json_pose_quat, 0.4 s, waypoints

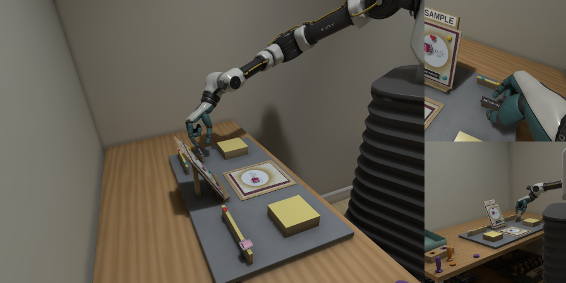R 443 -546 85, 19 38 -91, 92 -40 2, 14, tips 15 27 124, 15 67 126, 7 43 74, -10 40 66, -22 39 59. Base. Camera 917 70 484, -57 -68 -46, -73 68 -9
{"arm": {"position": [0.443, -0.546, 0.085], "rotation": [0.109, -0.817, -0.536, -0.185], "gripper": 0.014, "thumb": [0.015, 0.027, 0.124], "index": [0.015, 0.067, 0.126], "middle": [0.007, 0.043, 0.074], "ring": [-0.010, 0.040, 0.066], "little": [-0.022, 0.039, 0.059]}, "base": [0.000, 0.000, 0.000]}

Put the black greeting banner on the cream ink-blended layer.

{"arm": {"position": [0.455, -0.547, 0.061], "gripper": 0.013, "index": [0.015, 0.067, 0.125], "ring": [-0.010, 0.040, 0.065], "little": [-0.021, 0.039, 0.059]}}
